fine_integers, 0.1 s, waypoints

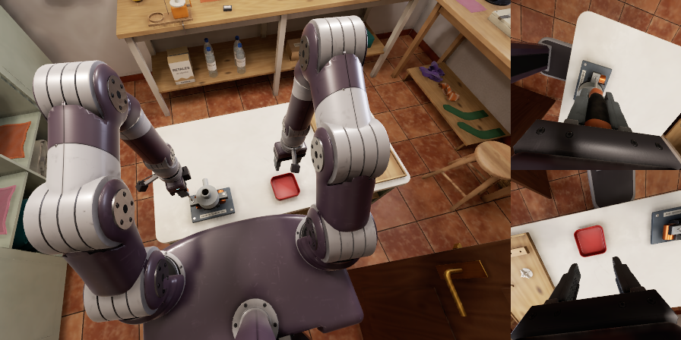R 364 -216 226, -1 0 -100, 0 100 0, 60. L 355 155 223, 1 0 -100, 99 13 1, 30. Base. Head -13 63. Camera 4 -15 958, 44 -11 -89, -23 -97 0
36412,-21597,22556,50,-31346,-49,5991,35477,15508,22329,20757,23540,75,2990,0,0,0,-2351,10978

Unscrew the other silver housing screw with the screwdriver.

36432,-21568,22554,-98,-31343,-95,5991,35470,15488,21569,20454,23817,72,0,1,3,0,-2395,10898
